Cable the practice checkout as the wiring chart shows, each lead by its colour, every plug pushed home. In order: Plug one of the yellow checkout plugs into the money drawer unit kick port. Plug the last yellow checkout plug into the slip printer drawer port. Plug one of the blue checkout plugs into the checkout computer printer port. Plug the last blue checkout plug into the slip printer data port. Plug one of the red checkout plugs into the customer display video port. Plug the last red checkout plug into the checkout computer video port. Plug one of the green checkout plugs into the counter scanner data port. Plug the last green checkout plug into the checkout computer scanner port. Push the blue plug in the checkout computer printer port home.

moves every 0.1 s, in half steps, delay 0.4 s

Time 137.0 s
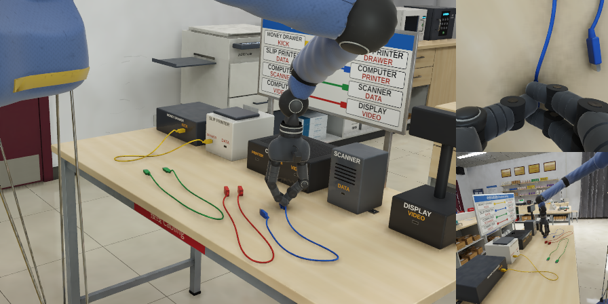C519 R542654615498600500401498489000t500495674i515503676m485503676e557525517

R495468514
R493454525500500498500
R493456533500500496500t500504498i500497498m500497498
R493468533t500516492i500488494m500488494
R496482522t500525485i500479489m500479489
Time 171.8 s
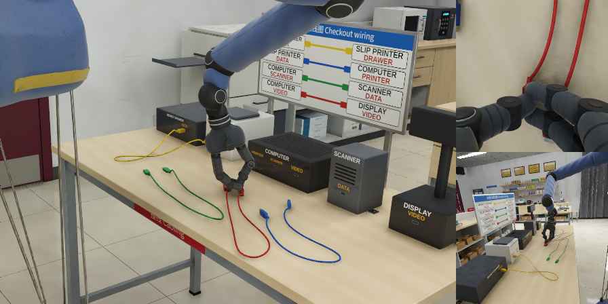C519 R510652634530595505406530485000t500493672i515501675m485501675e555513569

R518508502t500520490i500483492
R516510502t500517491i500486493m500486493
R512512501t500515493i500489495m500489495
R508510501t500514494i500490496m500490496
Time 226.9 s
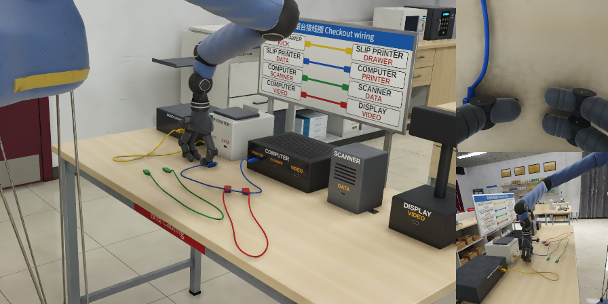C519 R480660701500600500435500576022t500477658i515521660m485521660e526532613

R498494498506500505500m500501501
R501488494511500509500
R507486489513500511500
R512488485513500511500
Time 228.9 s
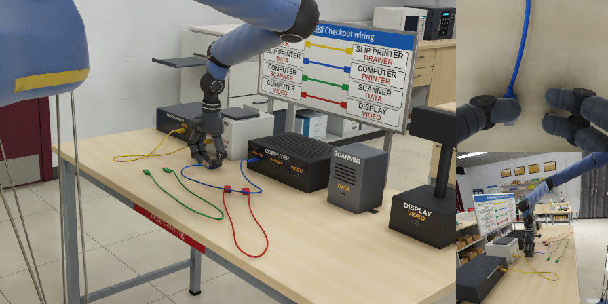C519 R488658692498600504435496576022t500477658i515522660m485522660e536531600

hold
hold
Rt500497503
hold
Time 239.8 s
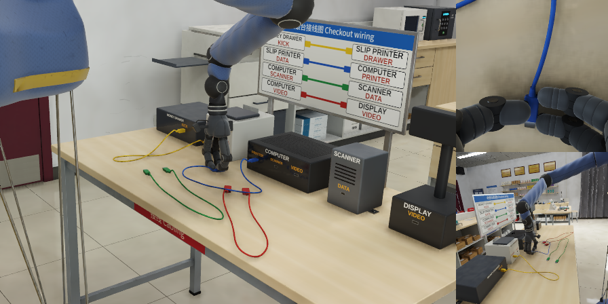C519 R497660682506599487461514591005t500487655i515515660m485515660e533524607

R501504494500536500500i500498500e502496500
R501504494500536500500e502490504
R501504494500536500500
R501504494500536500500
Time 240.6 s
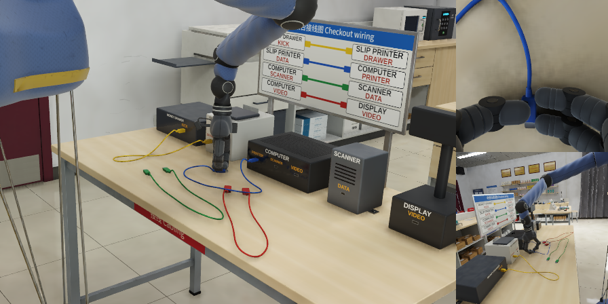C519 R497660681499599486510514598004t500487655i515512659m485514660e535524605

R496504496500530500500
R496504496500518500500e500506496
hold
Rt500500502i500499499
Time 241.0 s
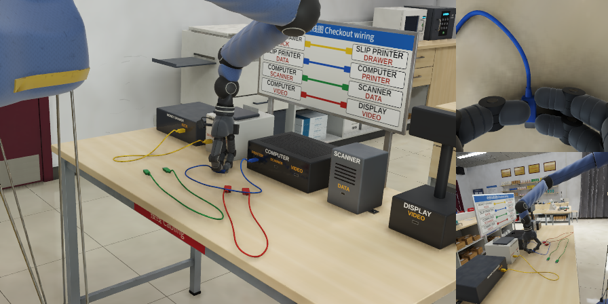C519 R497660680495599487535514593004t500487655i515512659m485514660e536527601

hold
R496502498500498500500
R496502498502494498500t500496503i500503500m500500499
R496502496504492498500t500492504i500507501m500504500
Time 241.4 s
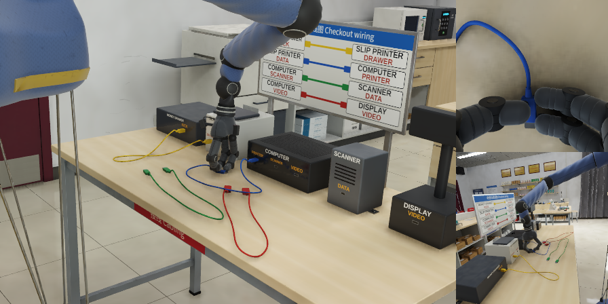C519 R497660680494599488545514588004t500487655i515512659m485514660e537528599

R495502493506490497500t500490504i500509501m500506500
R495502493508492497500t500490505m500506501
R494506495506496497500t500491505
R496508498504498498500t500491505i500501500
Rt500492506
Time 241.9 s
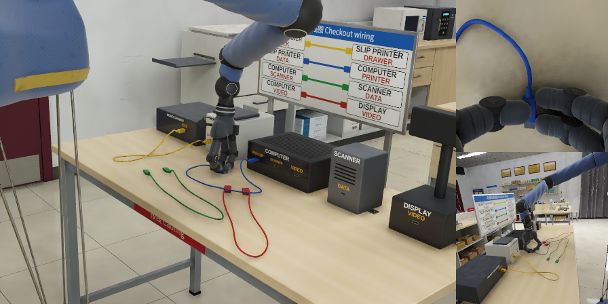C519 R497660679495599489542512590006t500487655i515514659m485515659e538528598

R498504500t500498502
Rt500503499i500501501
hold
R498502498496496502500t500503499
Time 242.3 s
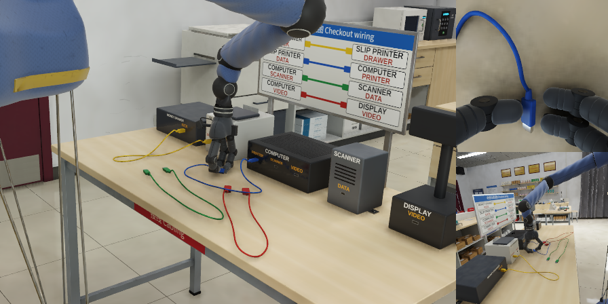C519 R497660679497600493539508592021t500477658i515520660m485520660e539528596

R498500496485488505500i500502502m500502502e480494538
R496498496477484508500e470476561
R496498498475490510500e463468575
R496500500477496506500e461474567
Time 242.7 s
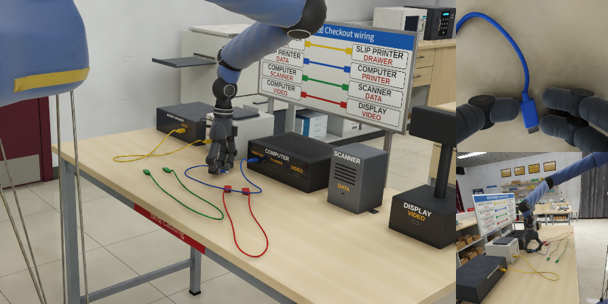C519 R497660679497600493539507592021t500477659i515520659m485520659e539528596

Rm500502502
Ri500501502
R499504494
Ri500501502
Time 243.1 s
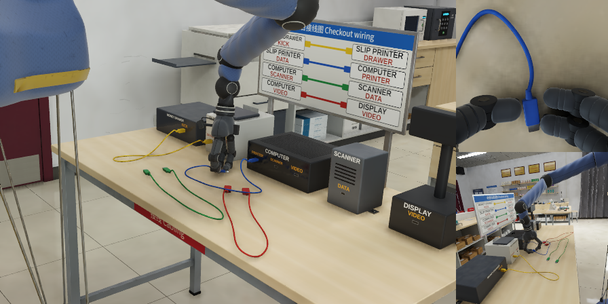C519 R497659678493598481531520593020t500478659i515521660m485520659e535523606

R498504496496500502500m500502502
Rt500501500i500500502m500501502
R496506498t500505499i500495500m500495500
Rt500505500
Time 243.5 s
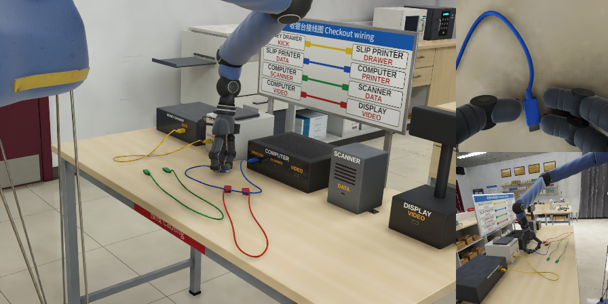C519 R497659678493597477530524592020t500478659i515521660m485520660e533521609

R496506496i500495500m500495500
Rt500498500i500495500m500501500
Ri500495500m500501500
Ri500495500
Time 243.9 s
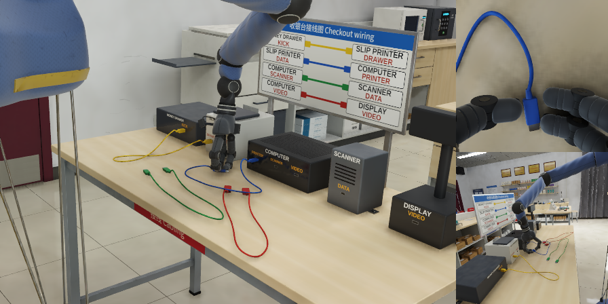C519 R497659679492597476530525592018t500479659i515520660m485519660e532521610

Rt500499500i500495500
Ri500495500
Rt500502500i500500499
Rt500507497i500497497m500497499
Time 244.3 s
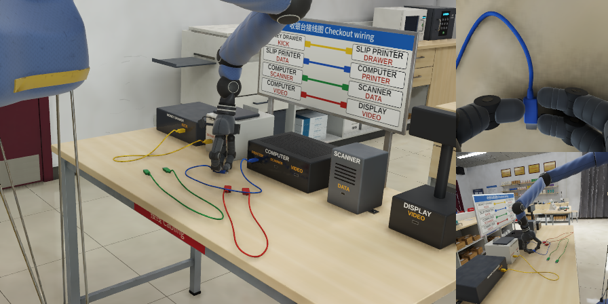C519 R497659679492597476530525592013t500481659i515514660m485517660e532521610

Rt500511494i500494495m500493497
Rt500513493i500490495m500491496
Ri500492496
Rt500511494i500491496m500493498
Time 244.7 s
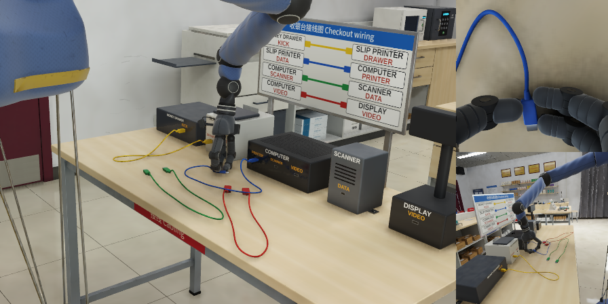C519 R497659678492597476530525592012t500479659i515510661m485517659e532521610

Rt500512494i500490496
hold
Rt500512493i500490495
R496504496508500497500
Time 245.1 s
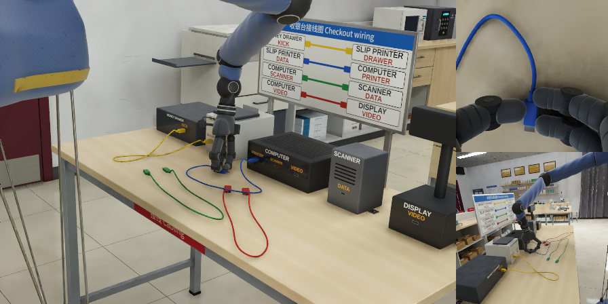C519 R497659678492597476530525592007t500483658i515510659m485514658e532521610

R497506494523500492500
R497508492531500491500e542498438
R497510492531500489500
R497512494525500492500
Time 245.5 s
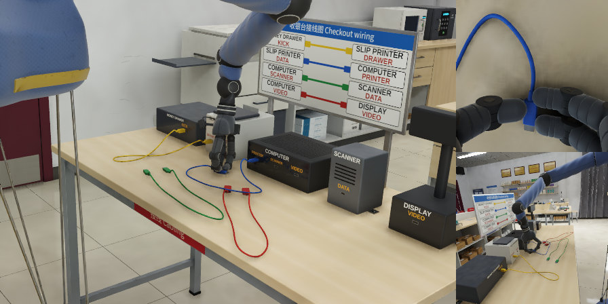C519 R497659678492597476530525592007t500483659i515510660m485514658e532521610

Ri500489495m500491496
R496514498
hold
hold
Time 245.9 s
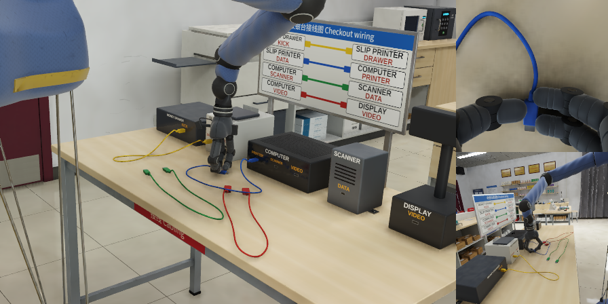C519 R497659678499600495531505595007t500483658i515510660m485515659e540520599

R498508498
R498496498
R496478498
R496458498
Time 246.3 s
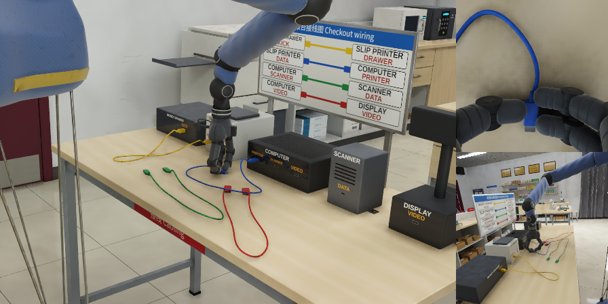C519 R497660678500600500531500595007t500483657i515511660m485515659e542520595

R498446500
R498464498
R496484500
hold
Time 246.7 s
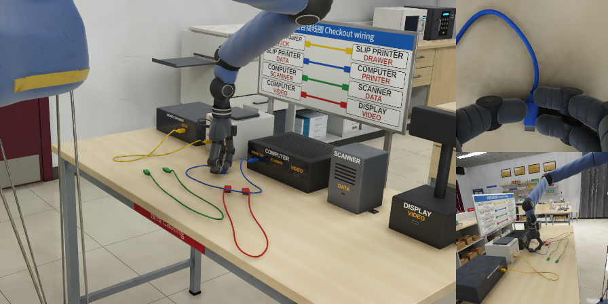C519 R497658678500600500531500595007t500484658i515510661m485515659e542520595

R498498502
hold
hold
R494468497e504482500
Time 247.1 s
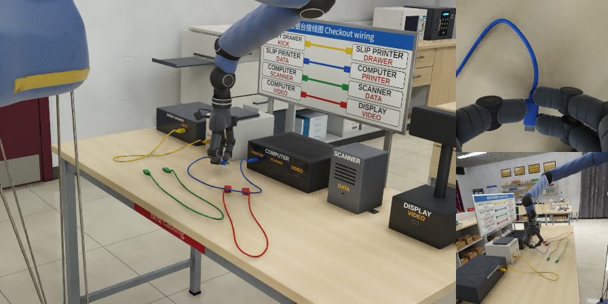C519 R497651677500600500531500595007t500483658i515510661m485515659e544516594

R492436495e510460497
R490406495500492498500e515442493
R489394491498486500500e515438491
R489386491498484500500e515430489
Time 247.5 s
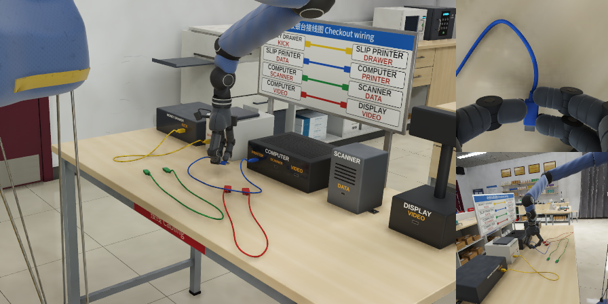C519 R497651678500600500531500595007t500483658i515510661m485515659e544516594

R489386493498482500500e511426495
R489384493498482500500
R487386493498482500500
R487384493498482500500
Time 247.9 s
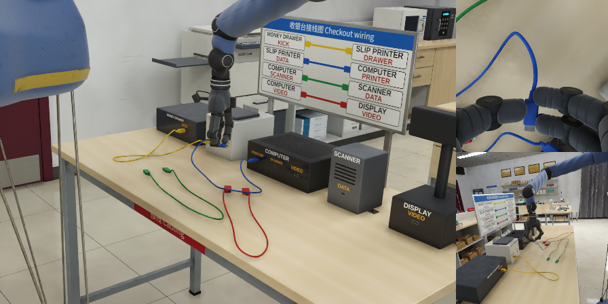C519 R496634677500600500526500596007t500483658i515510661m485515659e547504592

R489384493498482500500e501426494
R489384493498484500500e501422490
R482386498498482500500e494420497
R467398513498482500500e478406520
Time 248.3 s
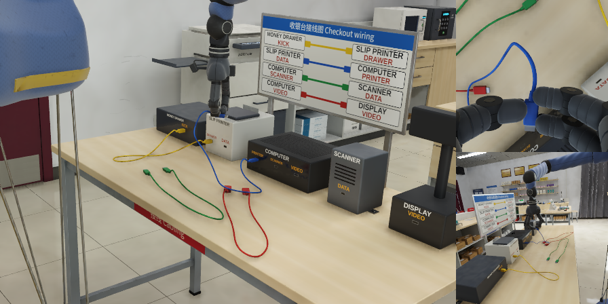C519 R494610675501600501514499599007t500483658i515510661m485515659e549489590

R451412531498484500500e459390544
R433448552498484500500e439392570
R421484569498482500500e427420589
R418512576498482500500e430472596
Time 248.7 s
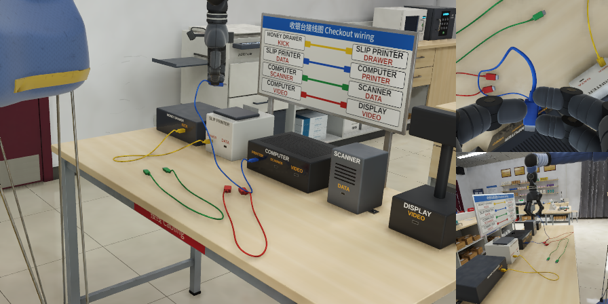C519 R491586674501600501501499600007t500483658i515510661m485515659e549472588

R420528575500482500500e439512590
R425536573502482500500e441526585
R425536573502484500500
R422538575502484500500
